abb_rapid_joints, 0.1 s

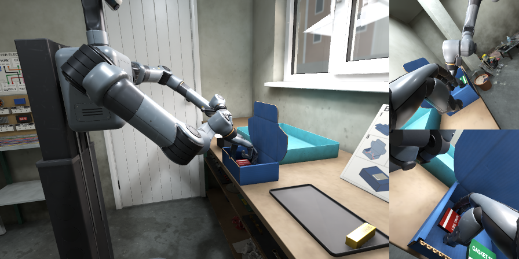R joints 45 17 -70 86 11 -74 78, 568 72 819, 0 0 -100, 100 3 0, 63, tips 17 10 124, 27 88 125, 6 90 124, -13 40 61. L joints 63 77 -97 87 -6 55 62, 519 197 927, 0 -42 -91, -5 91 -42, 33, tips 16 -22 124, 26 -72 125, 6 -72 125, -13 -40 67. Torso joints 677. Base. Camera 274 -785 1192, 10 97 -23, 99 -12 -6
T_ROB_R: MoveAbsJ [44.7,17.0,-69.7,85.8,11.2,-74.5,77.6], vmax, fine, tool0;
T_ROB_R: g_MoveTo 63.0;
T_ROB_R: Set_thumb [16.6,9.8,124.1];
T_ROB_R: Set_index [27.3,88.3,125.4];
T_ROB_R: Set_middle [5.6,90.4,124.5];
T_ROB_R: Set_ring [-13.3,40.5,60.9];
T_ROB_L: MoveAbsJ [62.9,76.7,-97.2,86.9,-5.5,55.5,61.5], vmax, fine, tool0;
T_ROB_L: g_MoveTo 33.1;
T_ROB_L: Set_thumb [16.4,-21.9,123.8];
T_ROB_L: Set_index [25.8,-71.6,124.7];
T_ROB_L: Set_middle [5.6,-71.6,124.7];
T_ROB_L: Set_ring [-13.1,-40.3,66.8];
Set_torso [677.5];
Set_base [0.0,0.0,0.0];

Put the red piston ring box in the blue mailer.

T_ROB_R: MoveAbsJ [44.8,17.1,-69.6,86.0,11.3,-74.9,77.4], vmax, fine, tool0;
T_ROB_R: g_MoveTo 71.7;
T_ROB_R: Set_thumb [16.6,2.8,124.1];
T_ROB_R: Set_index [27.3,91.6,125.4];
T_ROB_R: Set_middle [5.6,92.4,124.5];
T_ROB_R: Set_ring [-13.2,41.5,59.9];
T_ROB_L: Set_thumb [16.5,-22.4,123.9];
T_ROB_L: Set_index [25.6,-71.6,124.7];
T_ROB_L: Set_ring [-13.2,-40.3,66.5];
